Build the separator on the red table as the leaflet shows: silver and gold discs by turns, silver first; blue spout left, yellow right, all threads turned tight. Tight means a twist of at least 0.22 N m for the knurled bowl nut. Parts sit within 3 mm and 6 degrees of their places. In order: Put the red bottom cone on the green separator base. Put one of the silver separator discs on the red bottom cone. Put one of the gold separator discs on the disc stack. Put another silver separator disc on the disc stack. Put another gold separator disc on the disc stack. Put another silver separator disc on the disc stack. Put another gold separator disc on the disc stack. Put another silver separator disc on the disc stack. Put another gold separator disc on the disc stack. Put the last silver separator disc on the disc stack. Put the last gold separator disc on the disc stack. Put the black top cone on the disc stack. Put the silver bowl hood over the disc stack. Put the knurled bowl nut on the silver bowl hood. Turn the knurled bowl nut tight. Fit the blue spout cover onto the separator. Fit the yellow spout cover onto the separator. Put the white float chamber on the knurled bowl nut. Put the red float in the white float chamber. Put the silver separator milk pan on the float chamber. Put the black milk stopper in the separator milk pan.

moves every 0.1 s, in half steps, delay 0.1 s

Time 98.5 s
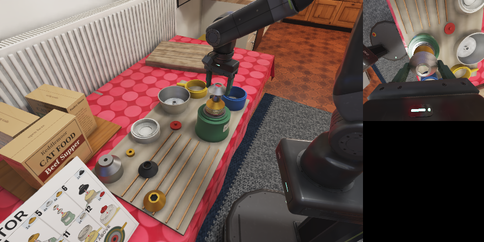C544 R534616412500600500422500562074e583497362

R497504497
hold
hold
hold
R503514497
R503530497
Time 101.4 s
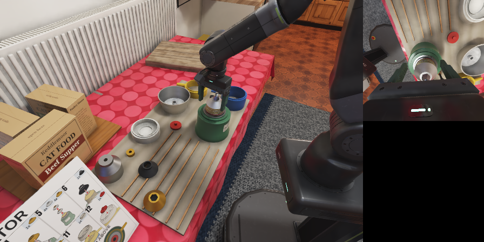C544 R527626401500600500422500562087e575500362

R443520413
R444524414
R444526414
R444528414
R442528415
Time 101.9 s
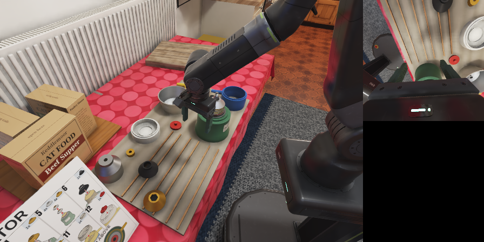C544 R511632377500600500422500562087e566503352

R442530415500498500500
R445532416
R445534416
R446534417
R446536417
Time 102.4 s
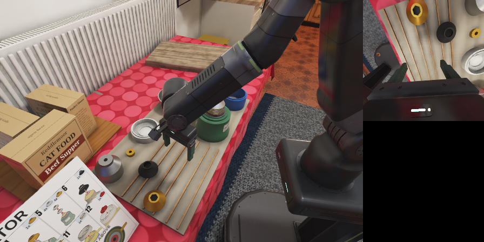C544 R496640354501600501421500562087e553510341

R446538420
R446542420
R449546423
R457546434
R467542449
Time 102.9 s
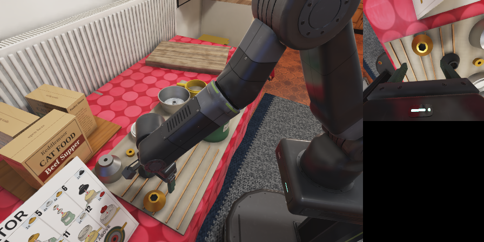C544 R481651333501600501421500562087e541521328

R481534469
R493526488
R500514497
hold
hold
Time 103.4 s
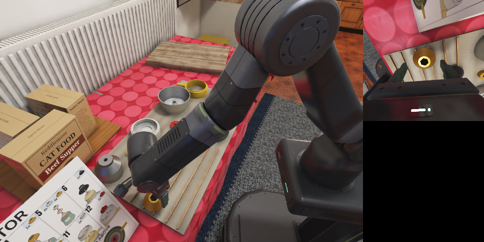C544 R477658327501600500421500562087e535528323

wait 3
R503500503
hold
R503500503
hold
hold
R500518503
